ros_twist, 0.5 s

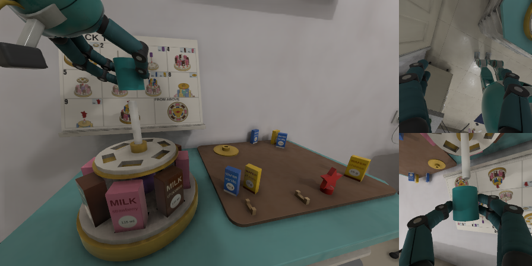R 478 -98 299, 60 -63 -50, 72 69 0, 39, tips 0 -28 145, 12 28 147, -12 26 146. L 312 326 323, 0 0 -100, 0 -100 0, 126, tips 0 75 145, 12 -74 147, -12 -74 147. Base. Head -35 18. Camera 184 -53 268, 78 -54 -31, -57 -82 0

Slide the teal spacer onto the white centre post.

right_twist: {linear: {x: 0.000, y: 0.008, z: -0.011}, angular: {x: 0.00, y: -0.01, z: 0.01}}
right_gripper: {position: 0.024}
right_thumb: {thumb_x: 0.000, thumb_y: 0.000, thumb_z: 0.000}
right_index: {index_x: 0.000, index_y: 0.000, index_z: 0.000}
right_middle: {middle_x: 0.000, middle_y: 0.000, middle_z: 0.000}
left_twist: {linear: {x: 0.000, y: 0.000, z: 0.000}, angular: {x: 0.00, y: 0.00, z: 0.00}}
left_gripper: {position: 0.126}
left_thumb: {thumb_x: 0.000, thumb_y: 0.000, thumb_z: 0.000}
left_index: {index_x: 0.000, index_y: 0.000, index_z: 0.000}
left_middle: {middle_x: 0.000, middle_y: 0.000, middle_z: 0.000}
cmd_vel: {linear: {x: 0.000, y: 0.000}, angular: {z: 0.000}}
head: {pan: 0.00, tilt: 0.00}
